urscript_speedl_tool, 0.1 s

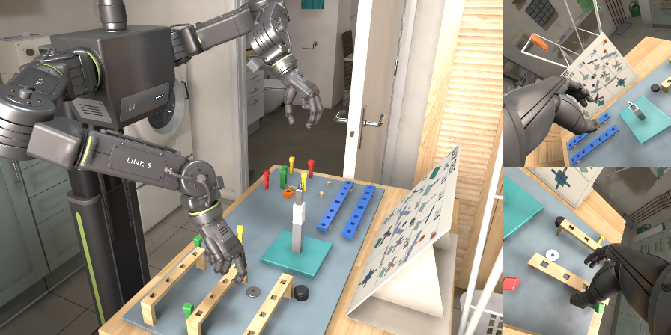R -68 521 639, -22 96 16, 80 27 -54, 59, tips 12 5 105, 20 76 106, 5 77 105, -8 34 55, -18 32 50. L 110 296 877, -1 100 -1, -87 0 49, 31, tips 13 -17 104, 20 -61 105, 5 -61 105, -8 -34 55, -18 -32 50. Base. Camera 1476, -1 43 91, 100 2 0

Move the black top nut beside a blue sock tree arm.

speedl(in_tool([0.108, 0.115, -0.004, -0.06, 0.06, 0.00]), a=5) # right
rq_move(114) # right
set_thumb([-0.001, -0.031, 0.002]) # right
set_index([0.000, -0.033, 0.005]) # right
set_middle([0.000, -0.024, 0.000]) # right
set_ring([0.000, 0.000, 0.000]) # right
set_little([0.000, 0.000, 0.000]) # right
speedl(in_tool([0.000, 0.000, 0.000, 0.00, 0.00, 0.00]), a=5) # left
rq_move(157) # left
set_thumb([0.000, 0.000, 0.000]) # left
set_index([0.000, 0.000, 0.000]) # left
set_middle([0.000, 0.000, 0.000]) # left
set_ring([0.000, 0.000, 0.000]) # left
set_little([0.000, 0.000, 0.000]) # left
set_base([0.000, 0.000, 0.00])
